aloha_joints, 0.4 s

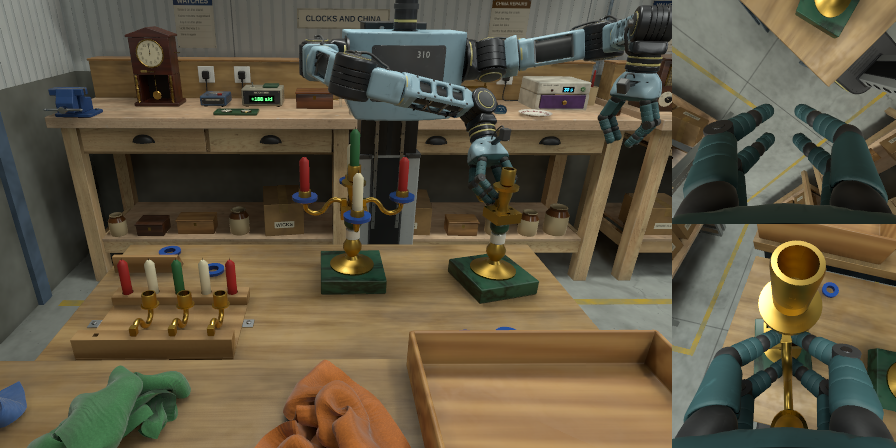R joints 90 -7 -103 93 -131 83 8, 460 134 198, 64 6 -77, 15 -99 5, 5, tips 18 -8 129, 19 13 130, -19 8 130, -19 -1 127. L joints 121 68 -111 93 -78 98 -121, 474 388 330, 0 0 -100, -82 -57 0, 21, tips 19 18 131, 19 -18 131, -19 -18 131, -19 18 131. Torso joints 719. Base. Camera 1396 -316 574, -90 9 -42, 10 100 1
[2.118, 1.189, -1.933, 1.622, -1.369, 1.705, -2.120, 0.18, 0.019, 0.018, 0.131, 0.019, -0.018, 0.131, -0.019, -0.018, 0.131, -0.019, 0.018, 0.131, 1.562, -0.115, -1.802, 1.623, -2.292, 1.446, 0.132, 0.04, 0.018, -0.008, 0.129, 0.019, 0.013, 0.130, -0.019, 0.008, 0.130, -0.019, -0.001, 0.127, 0.719, 0.000, 0.000, 0.000]

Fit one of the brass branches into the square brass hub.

[2.118, 1.189, -1.933, 1.622, -1.369, 1.705, -2.120, 0.19, 0.019, 0.018, 0.131, 0.019, -0.019, 0.132, -0.019, -0.019, 0.131, -0.019, 0.018, 0.131, 1.536, -0.095, -1.796, 1.606, -2.273, 1.404, 0.112, 0.00, 0.019, 0.012, 0.118, 0.021, -0.024, 0.103, -0.019, -0.024, 0.106, -0.019, 0.026, 0.106, 0.719, 0.000, 0.000, 0.000]
